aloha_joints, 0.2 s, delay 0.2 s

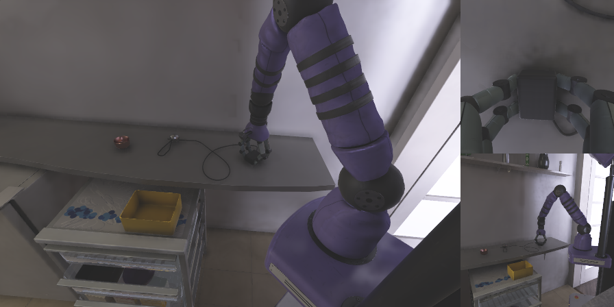R joints -20 32 -41 123 35 38 -50, 448 -91 790, 0 0 -100, 100 9 0, 38, tips 19 -27 146, 18 28 146, -18 27 146, -18 -27 145. Torso joints 435. Camera 18 445 1281, 59 -56 -58, -66 -75 5
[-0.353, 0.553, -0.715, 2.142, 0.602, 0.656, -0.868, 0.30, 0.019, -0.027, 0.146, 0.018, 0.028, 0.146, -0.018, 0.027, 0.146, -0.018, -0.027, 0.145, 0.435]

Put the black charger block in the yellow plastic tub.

[-0.489, 0.428, -0.784, 2.190, 0.502, 0.650, -0.789, 0.19, 0.019, 0.003, 0.133, 0.018, -0.014, 0.126, -0.018, -0.014, 0.126, -0.018, 0.011, 0.128, 0.436]
